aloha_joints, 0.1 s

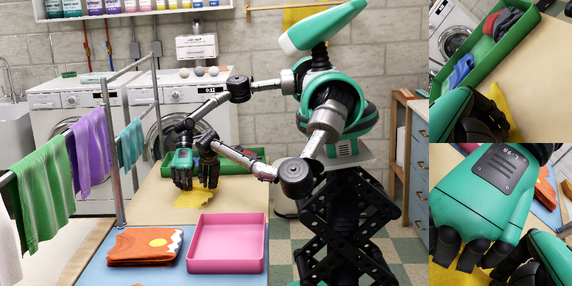R joints 94 9 -103 65 119 -46 -43, 529 113 25, 0 0 -100, 6 100 0, 0, tips 14 35 125, 20 48 125, 4 51 126, -13 47 122, -27 49 109. L joints 42 46 -39 109 84 -76 -54, 445 119 26, 12 -1 -99, 7 100 -1, 0, tips 16 -49 122, 21 -57 125, 5 -46 125, -13 -47 121, -28 -50 109. Torso joints 255. Base. Camera 330 1751 675, 6 -96 -29, -100 -4 -8
[0.736, 0.811, -0.686, 1.895, 1.467, -1.334, -0.947, 0.00, 0.016, -0.049, 0.122, 0.021, -0.057, 0.125, 0.005, -0.046, 0.125, -0.013, -0.047, 0.121, -0.028, -0.050, 0.109, 1.640, 0.165, -1.804, 1.142, 2.076, -0.808, -0.758, 0.00, 0.014, 0.035, 0.125, 0.020, 0.048, 0.125, 0.004, 0.051, 0.126, -0.013, 0.047, 0.122, -0.027, 0.049, 0.109, 0.255, 0.000, 0.000, 0.000]

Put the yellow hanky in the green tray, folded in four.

[0.754, 0.814, -0.676, 1.907, 1.480, -1.356, -0.928, 0.00, 0.017, -0.063, 0.115, 0.021, -0.047, 0.121, 0.004, -0.041, 0.122, -0.013, -0.048, 0.121, -0.028, -0.050, 0.109, 1.658, 0.174, -1.793, 1.158, 2.075, -0.824, -0.741, 0.00, 0.018, 0.060, 0.116, 0.019, 0.037, 0.120, 0.005, 0.044, 0.122, -0.013, 0.047, 0.122, -0.027, 0.048, 0.109, 0.255, 0.000, 0.000, 0.000]
